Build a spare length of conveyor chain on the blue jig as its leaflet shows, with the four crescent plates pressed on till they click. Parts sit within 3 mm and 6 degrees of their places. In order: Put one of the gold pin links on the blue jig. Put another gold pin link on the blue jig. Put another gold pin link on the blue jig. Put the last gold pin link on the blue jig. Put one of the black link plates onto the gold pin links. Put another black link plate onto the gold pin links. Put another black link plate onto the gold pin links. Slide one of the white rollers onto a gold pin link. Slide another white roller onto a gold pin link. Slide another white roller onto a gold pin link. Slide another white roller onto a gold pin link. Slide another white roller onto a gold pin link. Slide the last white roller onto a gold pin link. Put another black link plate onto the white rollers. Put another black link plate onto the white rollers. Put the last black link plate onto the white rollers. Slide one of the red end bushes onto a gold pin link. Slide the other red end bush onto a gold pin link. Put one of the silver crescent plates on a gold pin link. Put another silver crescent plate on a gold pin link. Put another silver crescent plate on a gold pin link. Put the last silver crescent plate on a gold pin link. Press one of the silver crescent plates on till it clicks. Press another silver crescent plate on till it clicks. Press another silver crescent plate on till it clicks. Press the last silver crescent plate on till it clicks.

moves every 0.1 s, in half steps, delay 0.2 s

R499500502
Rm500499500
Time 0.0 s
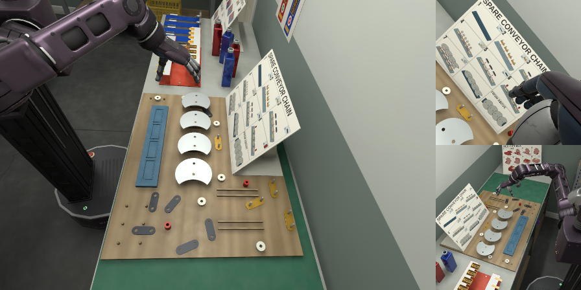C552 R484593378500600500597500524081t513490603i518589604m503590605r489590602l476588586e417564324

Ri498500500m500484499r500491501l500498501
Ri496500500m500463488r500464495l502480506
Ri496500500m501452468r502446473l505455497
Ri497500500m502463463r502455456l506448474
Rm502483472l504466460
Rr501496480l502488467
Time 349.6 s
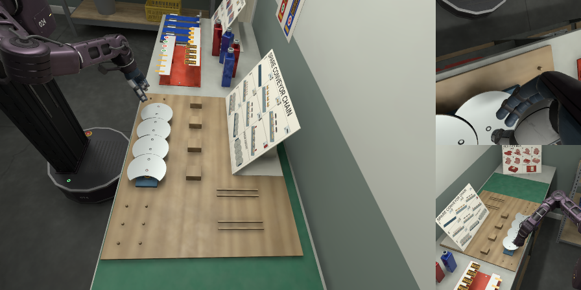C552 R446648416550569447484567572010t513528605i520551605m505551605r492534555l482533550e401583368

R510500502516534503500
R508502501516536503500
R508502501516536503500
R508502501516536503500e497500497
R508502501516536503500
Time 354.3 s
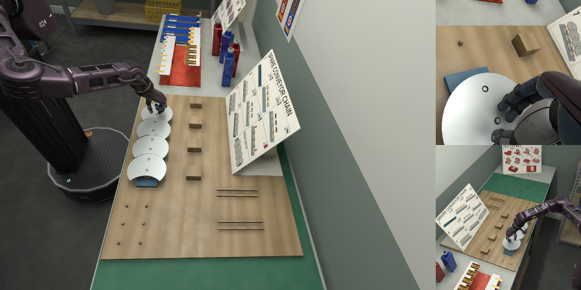C552 R456657406481597488583523551016t513528605i521559607m505554607r492534555l482533550e393593363

R500506439i499495498m500498499
R502510455e489496491
R500514474e495496496
R500516489
R499516497
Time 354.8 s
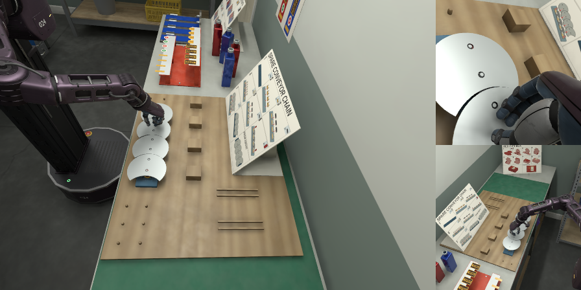C552 R456660394480597488583523551010t513528605i520551605m505551605r492534555l482533550e389592359

R497518501i500501501
R496522500
R494526498i501503502
R493526497i501505503m500504502
R493526495i501507503
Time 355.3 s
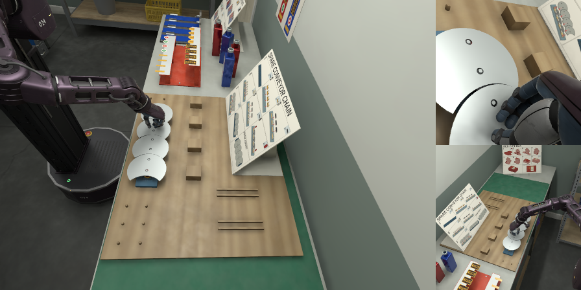C552 R457661394482598489583521551006t513528605i519546603m505548604r492534555l482533550e389593360

Ri502509504m501506503
Ri502510503m501506503
R492526494i502511504m501507503
R491524496i502512503m501507503
R491518496i502513504m501508503
R493508495i502514503
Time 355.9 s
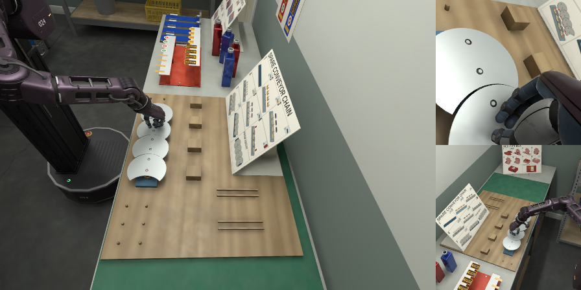C552 R457661394483598489584521551007t513528605i519546604m505549604r492534555l482533550e389593359

R494498493m500507503
R497488492i502512502
R500484478
R502482464i500501500m500498499
R501488446i499493499m500495498
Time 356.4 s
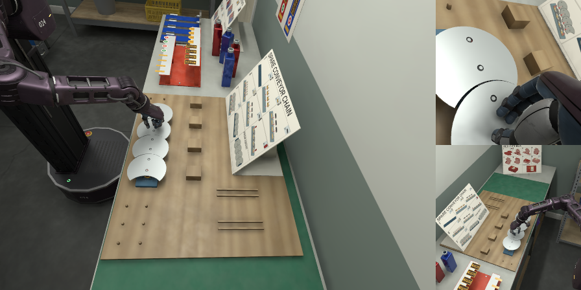C552 R456659392481597488583522551017t513528605i521559607m506556607r492534555l482533550e388592358

R500498433i498491498
R501504431m500497499
R501506440
R501510457
R500514474i500499500
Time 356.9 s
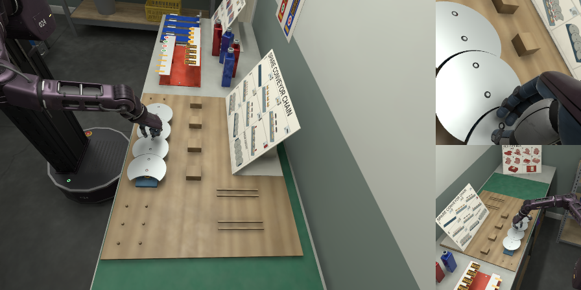C552 R457658375480597488583523551011t513528605i520552605m506552605r492534555l482533550e384591356

R498516488
R499518497
R498520499
R496524498
R494526498i501503502m500502501
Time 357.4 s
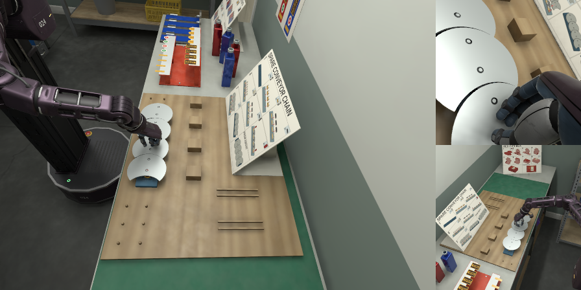C552 R457660372482598489583522551008t513528605i519548604m505549604r492534555l482533550e385593357

R493528497i501505502
Ri501507503m500504502
Ri502508503m500505502
Ri502509503m500506503
Ri502510504
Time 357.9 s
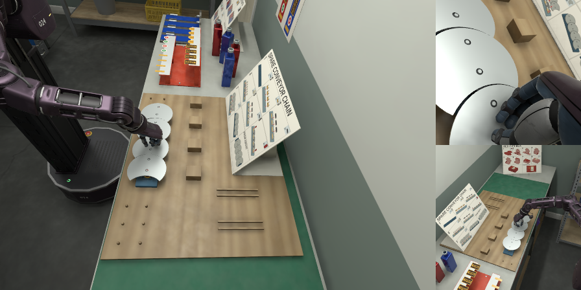C552 R458661373483598489584521551006t513528605i519546603m505548604r492534555l482533550e385593357

R492524494i502511504m500507503
R492516494i502512504
R492508494i502512503m500507503
R494498493i502512503
R498488490
R500484478i502508501
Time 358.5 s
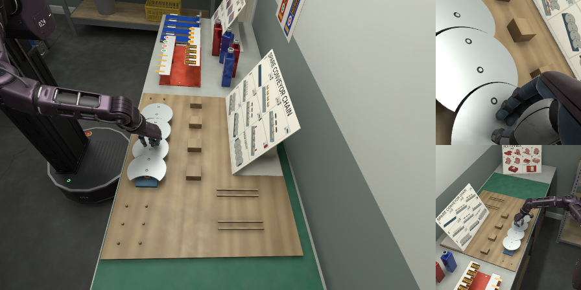C552 R457660371481598489583522551012t513528605i520552606m505554606r492534555l482533550e384593356

R502482464i501502500m500498499
R500488448i499494498m500496498e498494499
R499498436i498492498m500496498e506496502
R502504434
R503506441
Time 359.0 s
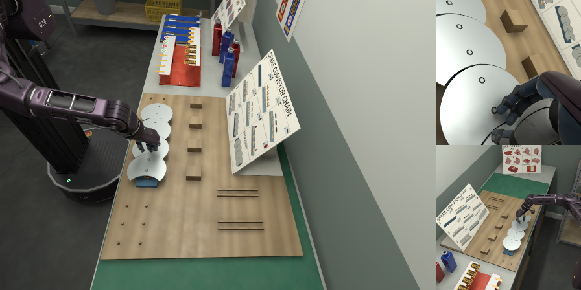C552 R457657360480597488583523551013t513528605i521554606m505552606r492534555l482533550e384591356

R500510459m500499500
R497514475i500499500
R498516488
R499516497
R497518501
